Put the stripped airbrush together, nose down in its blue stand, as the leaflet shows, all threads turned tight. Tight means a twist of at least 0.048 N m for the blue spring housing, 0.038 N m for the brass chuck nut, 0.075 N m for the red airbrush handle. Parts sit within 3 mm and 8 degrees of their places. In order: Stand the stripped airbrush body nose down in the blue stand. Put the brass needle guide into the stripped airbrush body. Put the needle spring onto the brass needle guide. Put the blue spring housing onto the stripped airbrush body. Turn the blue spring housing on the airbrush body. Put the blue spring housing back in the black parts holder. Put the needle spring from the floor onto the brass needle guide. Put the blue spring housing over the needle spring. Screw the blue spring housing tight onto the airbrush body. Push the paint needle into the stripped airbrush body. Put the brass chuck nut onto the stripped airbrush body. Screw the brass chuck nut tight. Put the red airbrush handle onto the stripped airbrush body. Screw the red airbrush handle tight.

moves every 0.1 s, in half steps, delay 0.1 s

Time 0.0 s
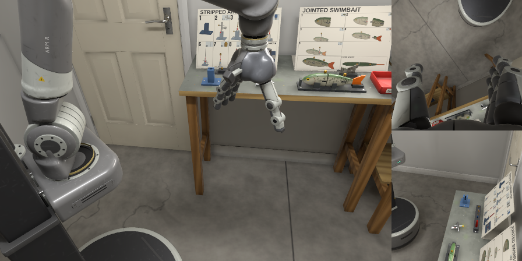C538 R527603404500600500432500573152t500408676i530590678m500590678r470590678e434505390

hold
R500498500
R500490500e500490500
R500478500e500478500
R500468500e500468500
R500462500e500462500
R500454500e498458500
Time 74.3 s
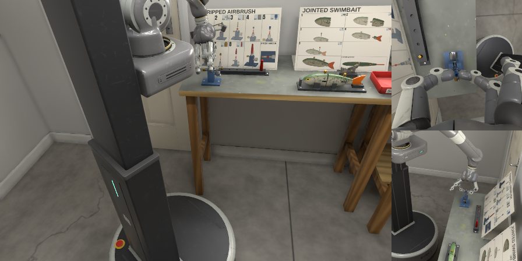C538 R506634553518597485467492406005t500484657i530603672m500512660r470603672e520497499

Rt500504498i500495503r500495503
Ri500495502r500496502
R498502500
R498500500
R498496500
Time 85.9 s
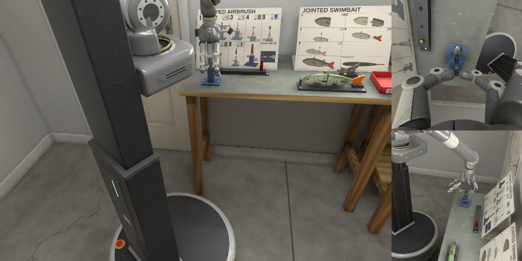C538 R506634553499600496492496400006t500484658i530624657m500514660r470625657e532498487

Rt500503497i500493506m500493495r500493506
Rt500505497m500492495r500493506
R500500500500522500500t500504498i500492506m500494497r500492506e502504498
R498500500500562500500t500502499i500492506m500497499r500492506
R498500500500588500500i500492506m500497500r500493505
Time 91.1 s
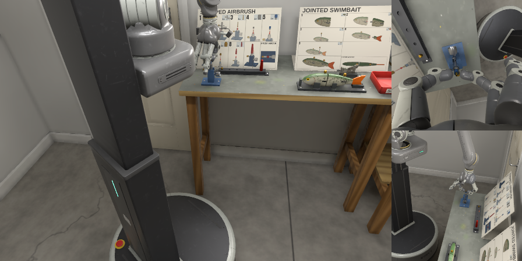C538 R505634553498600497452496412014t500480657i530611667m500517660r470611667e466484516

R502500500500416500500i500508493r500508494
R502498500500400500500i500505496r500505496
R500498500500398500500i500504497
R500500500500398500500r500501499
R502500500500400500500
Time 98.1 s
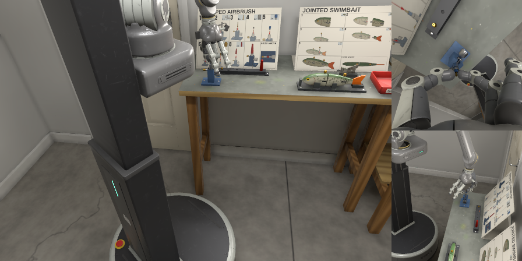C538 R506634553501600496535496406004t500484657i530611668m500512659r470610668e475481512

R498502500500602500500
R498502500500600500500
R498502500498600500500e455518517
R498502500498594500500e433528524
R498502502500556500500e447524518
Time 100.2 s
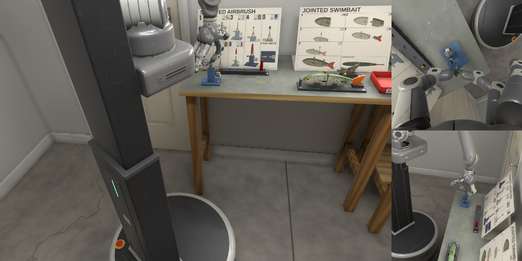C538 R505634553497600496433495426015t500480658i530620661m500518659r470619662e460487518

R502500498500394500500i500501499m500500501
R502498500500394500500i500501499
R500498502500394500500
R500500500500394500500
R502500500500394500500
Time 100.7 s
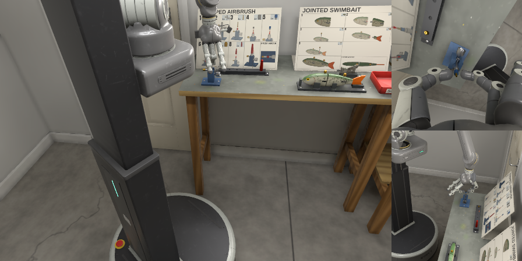C538 R506634553501600496528496404015t500479658i530624657m500518660r470624657e470483514

R502500500500394500500
R500500500500394500500e546490481
R500500500500394500500
R502498502500396500500
R500500502500396502500
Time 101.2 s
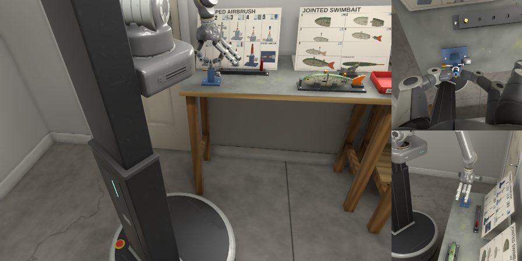C538 R506634553505600499597495476015t500479658i530625657m500518660r470624657e481480509

R500500500500394502500
R500500500500394500500
R500500500500394500500
R498500502500394500500
R500500500500396502500
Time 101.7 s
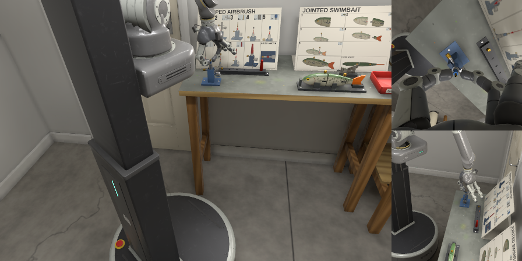C538 R506634554503600503570495571015t500479658i530625657m500518660r470624657e493479504

R500500500500396502500
R500500500500394500500
R498500500500394500500
R498500500500396500500
R500500498500398500500
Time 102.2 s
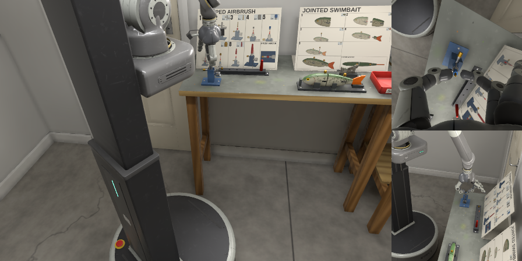C538 R505634554499600504475496597015t500479658i530625657m500518660r470624657e506482498

R500500498500398500500
R500500500500398500500
R500500498498400500500e545526483
R500500498498402500500
R500502498500402502500e539526484
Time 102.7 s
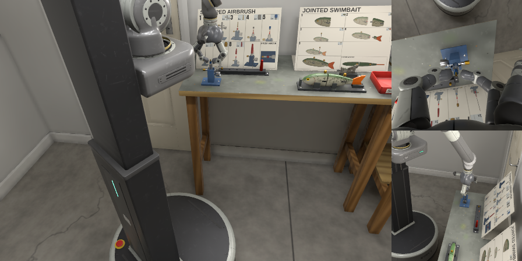C538 R505634554497600501405496532015t500479658i530625657m500518660r470624657e519487493

R498502500500402502500
R500500500500404500500
R500500498500404500500
R500500498500404500500
R500500500500416500500t500505500m500495500
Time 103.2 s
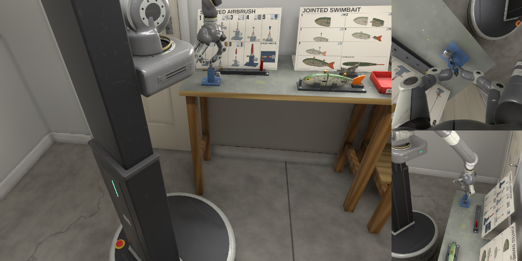C538 R505634553496600497419496442015t500479658i530625657m500518660r470624657e526493490

R502500500500454500500
Rt500505500m500494500
R500500500500500500500t500504500m500494500
Rt500502498i500499501m500494496r500499501
Rt500508494i500495504m500485490r500494505
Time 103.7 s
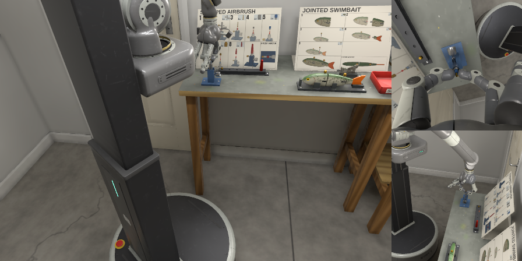C538 R506634553498600496448496415006t500484658i530625657m500513661r470624657e527494490

Rt500513490i500493506m500477483r500493506
Rt500514491i500493506m500477485r500492506
R500500500500514500500t500515491i500492506m500476485r500492506
R498500500500552500500i500492506r500492506e498496498
R498500500500586500500i500492506r500492505
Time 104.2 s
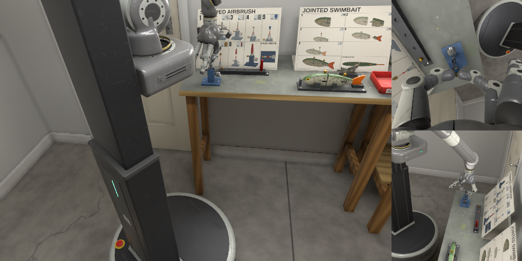C538 R506634553497600496439496421003t500485657i530615665m500511659r470614666e527494490

R500500500500596500500i500492505r500492505
R500500500500596500500r500492505
R500500500500596500500r500492505
R500500502500598500500i500495503r500492504
R500500502500598500500i500494503r500495502e478484509
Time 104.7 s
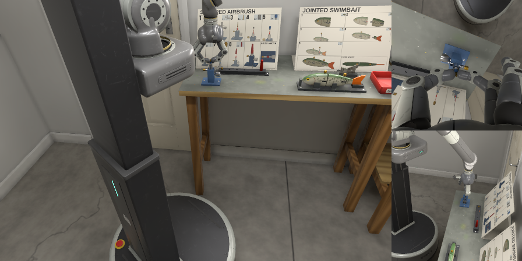C538 R505634554496600500400496500003t500485658i530605671m500511660r470602673e523490491

R500500500500600500500i500494503r500497501
R500502500500600500500r500496501
R500500500500600500500i500496502
R502500500500600500500
R502500500500600500500
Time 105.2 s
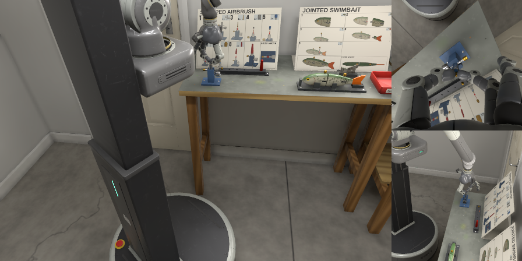C538 R505634554498600504444496583003t500485658i530598675m500511660r470594676e514485494

R502502500500600500500
R502502500500602500500
R502500500500602500500
R502500500500600500500
R502502500500600500500
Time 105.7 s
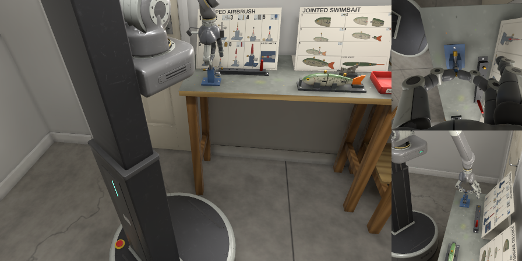C538 R506634554501600504528496596003t500485658i530596676m500511660r470594676e502480500

R500502498500600500500
R500500498500600500500
R500500498500600500500e461500518
R500502500500598498500
R500500498498600498500
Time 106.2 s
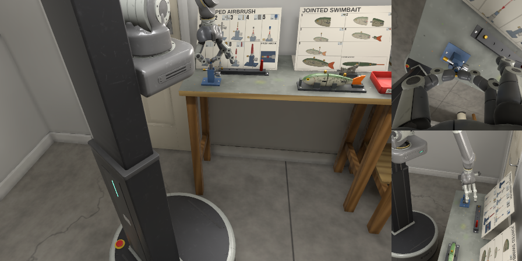C538 R506634554503600501595496530003t500485658i530596676m500511660r470594676e490479505

R500500498500600500500
R500502500500600500500
R498502498500600500500e467508515
R498502498500600500500
R498500498500600500500
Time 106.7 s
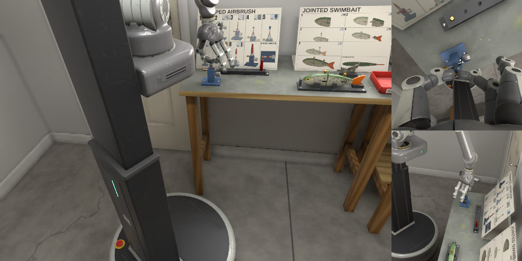C538 R506634553503600497572496431003t500485658i530596676m500511660r470594676e479480510

R498502500500596500500
R498502500498580500500
R500500500498564500500
R500500500500556498500
R500502500500554498500
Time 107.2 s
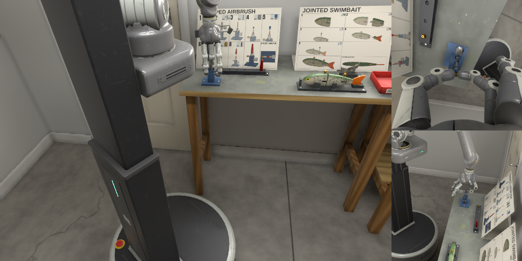C538 R506634553500600496501496400003t500485658i530596676m500511660r470594676e471483514

R498502500500554500500e487506506
R500502500500556500500
R500502500500556500500
R498502500500550500500
R500502500500530500500
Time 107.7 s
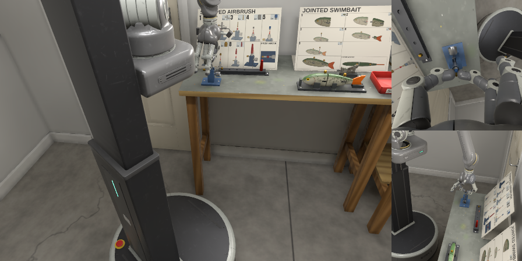C538 R505634553498600497450496413003t500485658i530596676m500511660r470594676e466484516

hold
hold
R500502500500500500500
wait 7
R500502500498474500500
R502502500498450500500
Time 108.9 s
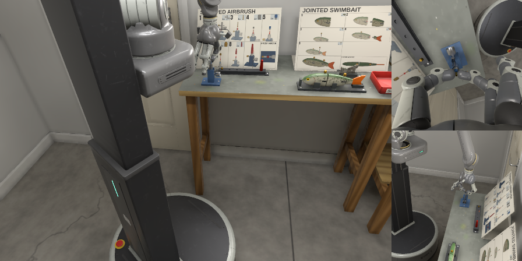C538 R505634553498600497442496418003t500485658i530596676m500511660r470594676e464485516

R502502500500442500500
R502502500500442500500
R500502498500442500500
R500502498500438500500
R500502498500420500500e534490489
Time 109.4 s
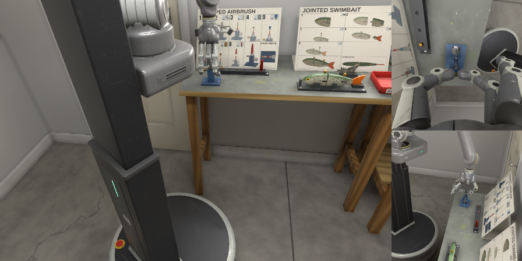C538 R506634553500600496489496401003t500485658i530596676m500511660r470594676e468483514

R502502498500402502500
R502502500500394502500
R502502500500394500500
R500502500500394500500
R502502500500394500500
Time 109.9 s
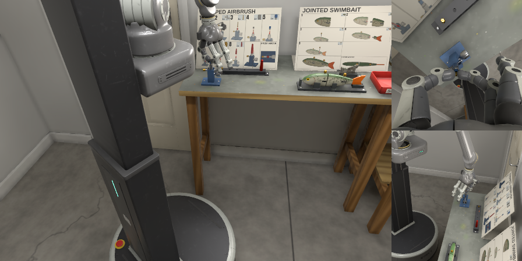C538 R506634553503600497571496429003t500485658i530596676m500511660r470594676e478481511

R502502500500394500500
R500502500500394500500
R500502500500394500500t500515489i500499500m500477485
R500502502500394502500
R500502502500394502500e556504476
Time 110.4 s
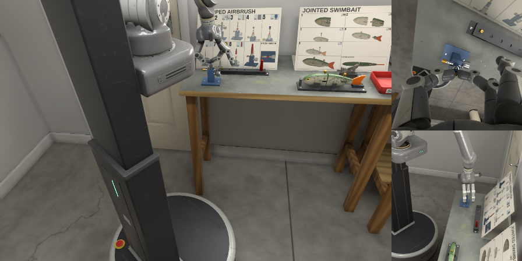C538 R506634554505600501597495523003t500485658i530596676m500511660r470594676e488479506

R500502502500392500500
R498502500500394500500
R498502500500394500500
R498502500500394502500
R498502500500394502500
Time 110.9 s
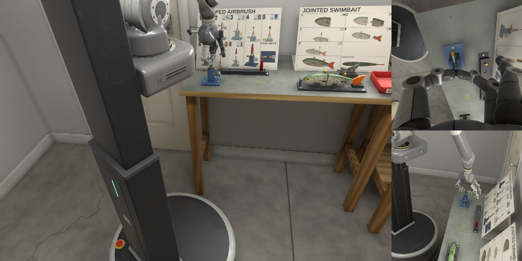C538 R506634554502600504531496595003t500485657i530595676m500511660r470594676e501480500

R500502500500394500500
R498502500500396500500
R498502500500398500500
R500502498500398500500
R500502498500400500500
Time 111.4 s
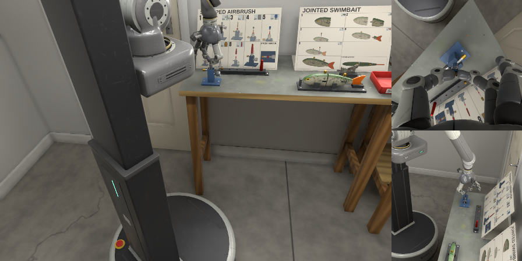C538 R505634554498600503437496577003t500485657i530595676m500511660r470594676e514484494

R498502500500400500500e541526482
R498502498500400500500
R500502498500398500500
R500502498498398500500
R500502500498400500500
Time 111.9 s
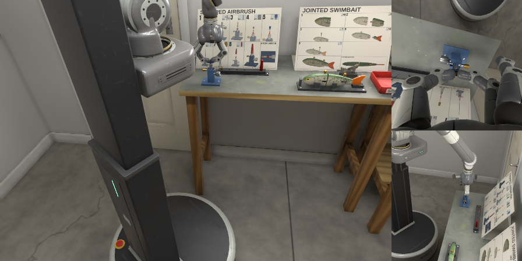C538 R505634553496600500400496491003t500485657i530595676m500511660r470594676e523490490

R502502500500400500500
R500502498500400500500
R500502498500400500500
R502502500500400500500
R502502500500420500500
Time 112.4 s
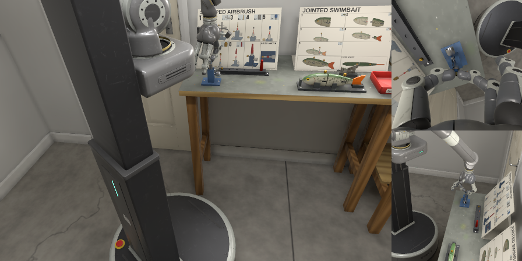C538 R505634553498600497451496413003t500485657i530595676m500511660r470594676e527494489

R502502498500460500500e509508497
hold
R500502500
hold
Rt500509495m500486493
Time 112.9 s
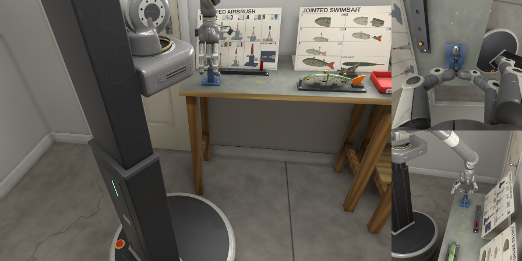C538 R506634553499600496486496401003t500485657i530595676m500511660r470594676e529496489

Rt500501500m500498500
Rt500499500m500501500
Rt500497500m500503500
Rt500496500m500504500
Rt500494500i500507497m500507500r500507497
Ri500516491r500515492
Rt500498500i500519489m500503500r500522488
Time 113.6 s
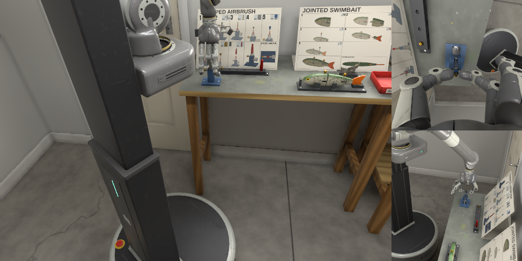C538 R506634553499600496485496401011t500481658i530597675m500515660r470595675e529496489

Ri500516489r500519488
Rt500501500i500514490r500514490
R500500500500520500500i500510492r500508493
R500500500500560500500r500505495
R498500500500590500500i500502498r500503497e478480511
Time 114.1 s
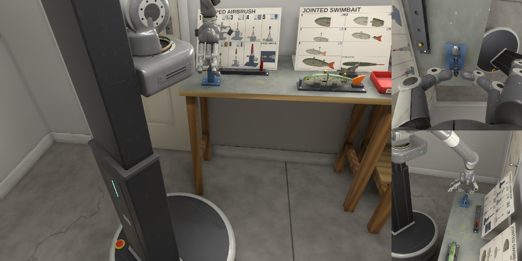C538 R506634553499600496479496402016t500479658i530623659m500518660r470621660e529496489

R498500500500600500500i500503497
R498500502500602500500i500504496
R500500500500602500500
R502500500500602500500i500504496
R500498500500600500500
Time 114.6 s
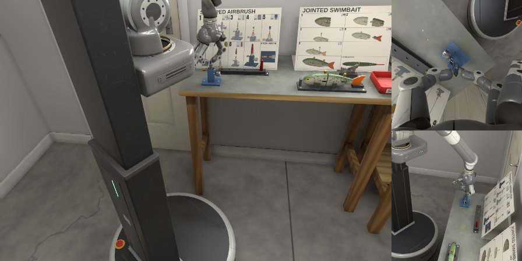C538 R505634553496600498409496459015t500479658i530622660m500518660r470624657e523491491

R498500500500600500500
R500500502500600500500
R502500502500600500500
R502498500500602500500
R500498500500604500500
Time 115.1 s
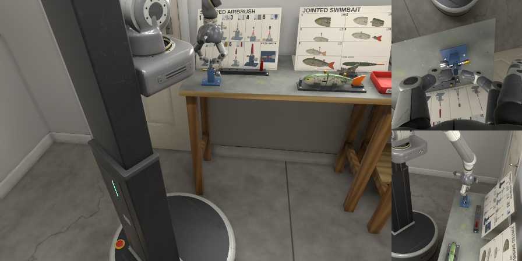C538 R506634554497600502415496553015t500479658i530622660m500518660r470624657e515485495

R500498500500606500500
R500500500500606500500
R502500500500606500500
R502500498500604500500
R502500498500604500500
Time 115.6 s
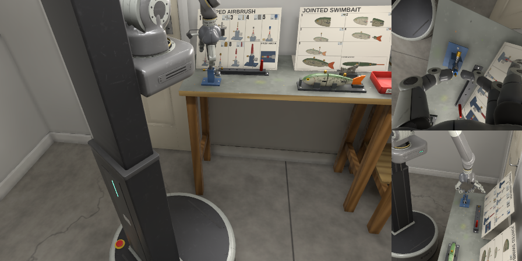C538 R506634554500600504501496600015t500479658i530622660m500518660r470624657e503481500

R500500500500606500500
R500500500500606498500
R500498498500604498500
R500498498500604500500
R500500498500604500500
